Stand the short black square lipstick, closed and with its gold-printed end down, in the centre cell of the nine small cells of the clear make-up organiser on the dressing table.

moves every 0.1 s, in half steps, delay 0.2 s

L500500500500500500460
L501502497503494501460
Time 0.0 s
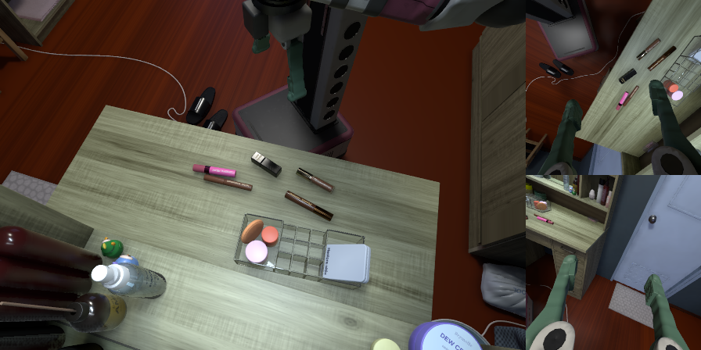C566 R377595449489529405401495510100e442575510 L503597338500600500547500412100e560551323

L501504495507486500460
L503508489512480497460
L503514486515474498460
L502516485518470499460
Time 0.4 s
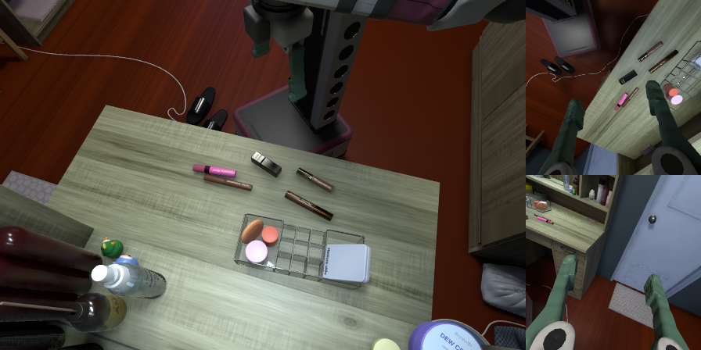C566 R377596449489529405401495510100e442575510 L503598337500600504553503415088e561550322

L502518485518468499500
L502518485516468500500
L503520486516468500500
L503520486518468499500
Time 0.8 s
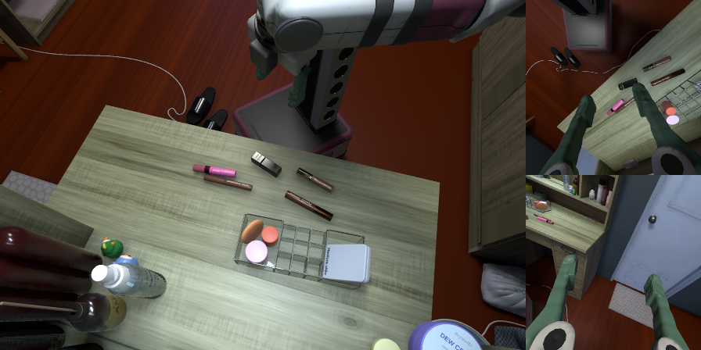C566 R377596449489529405401495510100e442575510 L504602333499598518571513431052e563549323

L503522486518468499500
L501522486518470499500
L501522486517470497500
L501524486515468498500
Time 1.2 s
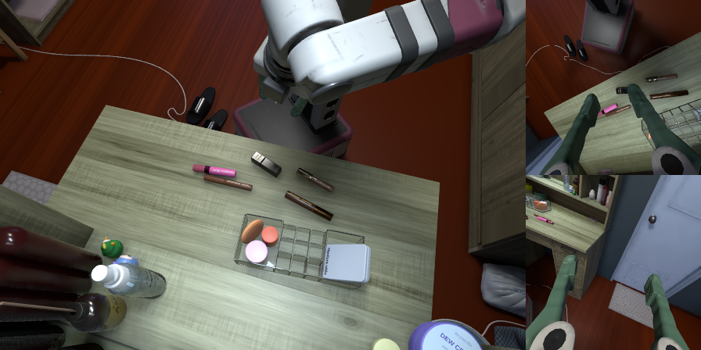C566 R377596449489529405401495510100e442575510 L505606330494595530586520453044e566550325

L502524487516468500500
L502524487518470499500
L502524487518470499500
L500524488518468499500
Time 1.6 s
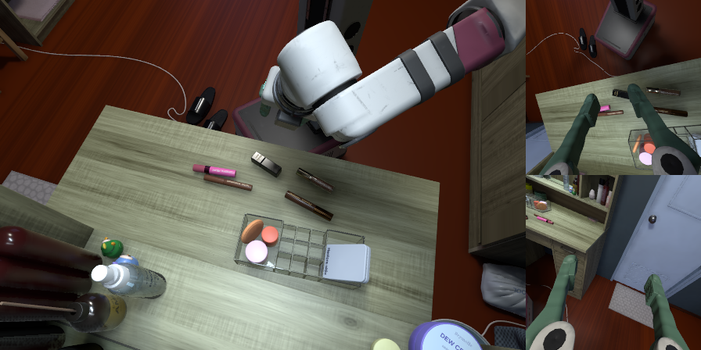C566 R377596449489529405401495510100e442575510 L505611327486590541595524478044e566554327

L500524488515468498500
L499526487515468498500
L500526488518470499500
L500526488518470499500
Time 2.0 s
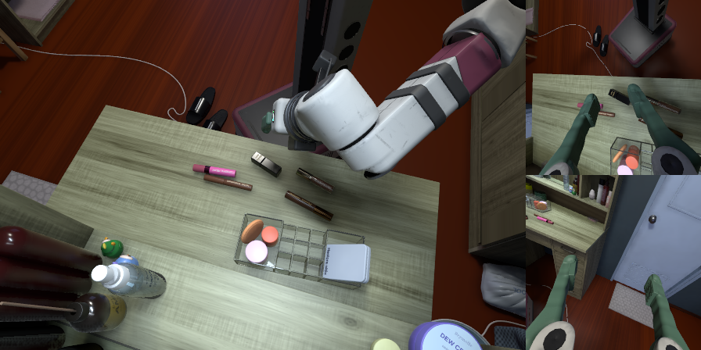C566 R377596449489529405401495510100e442575510 L505617324477585548597524505044e566558330

L500526488515468498500
L500526488515468498500
L500528488518468499500
L500528488518468499500
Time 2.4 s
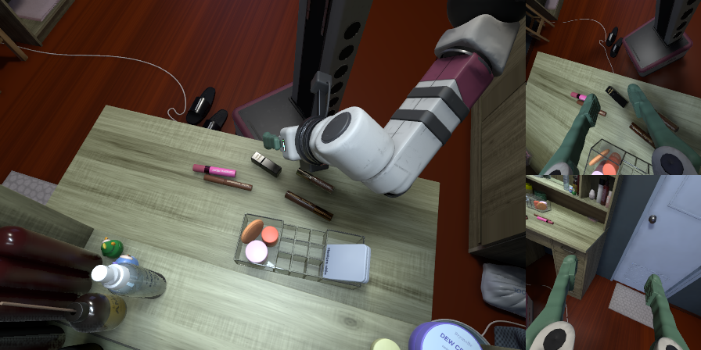C566 R377596449489529405401495510100e442575510 L505623321465578552593520531044e565563332

L499528491517468497500
L499528491517470497500
L498528489516470500500
L499528491516468500500
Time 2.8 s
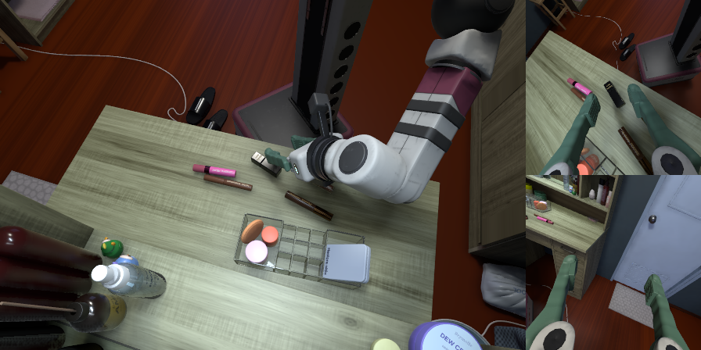C566 R377596449489529405401495510100e442575510 L505629319453571553582513555044e563568335

L500528493517468497500
L500526493515472498500
L499520494511478498500
L498512497506486499500
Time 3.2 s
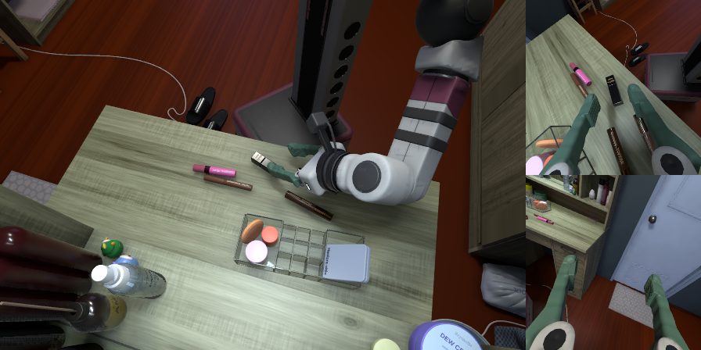C566 R377596449489529405401495510100e442575510 L505635317442565549567503574044e560572337

hold
hold
hold
L496524505500502500491
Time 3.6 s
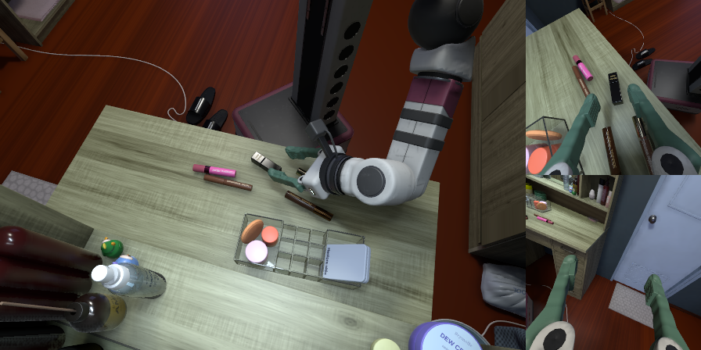C566 R377596449489529405401495510100e442575510 L504638316438563547560500580044e559574339

L490546511
L487546513
L489538509
L491530505
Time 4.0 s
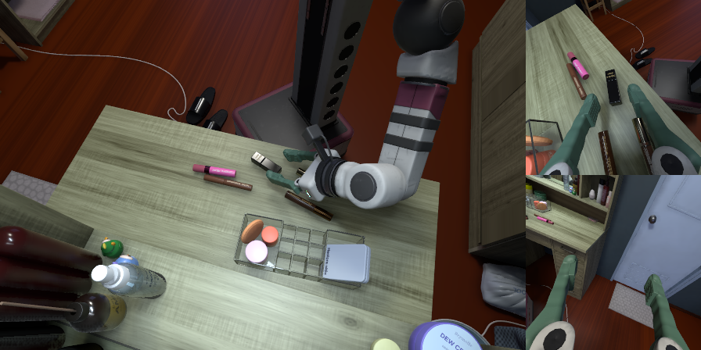C566 R378595449489529405401495510100e442575510 L503644318438562548561500579043e554577339

L496522505
L498512501
hold
hold
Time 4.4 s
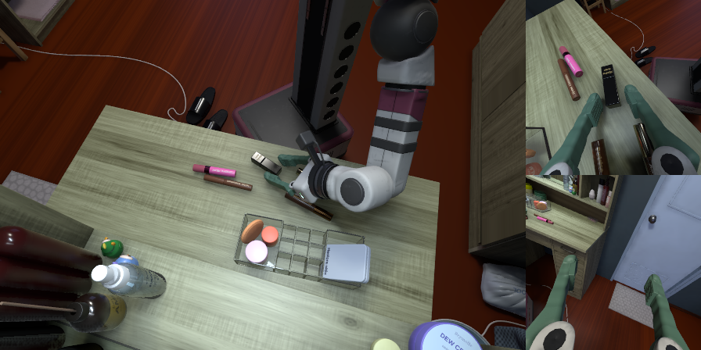C566 R377596449489529405401495510100e442575510 L502650319438563548561500579035e547579339

L500500500499500498465
hold
hold
hold
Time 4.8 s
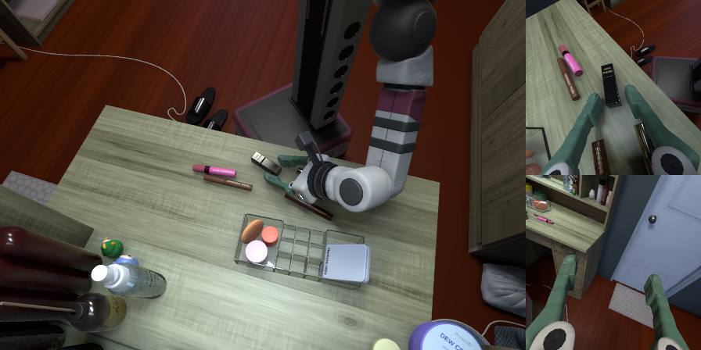C566 R377596449489529405401495510100e442575510 L501650319439563547561500579035e546579339

hold
hold
hold
hold
